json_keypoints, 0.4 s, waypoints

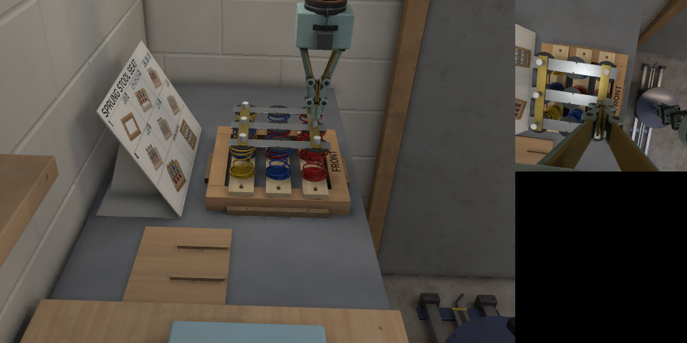R 599 -368 1034, 0 0 -100, -96 30 0, 0. Base. Camera 1049 648 1575, -24 -80 -55, -96 28 2
{"arm": {"points": [598.5, -367.9, 1154.0, 608.2, -370.8, 1034.1, 589.1, -364.9, 1034.0]}, "base": [0.0, 0.0, 0.000]}

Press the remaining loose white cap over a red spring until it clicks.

{"arm": {"points": [617.3, -305.6, 1161.7, 627.2, -308.6, 1041.8, 608.1, -302.7, 1041.7]}}
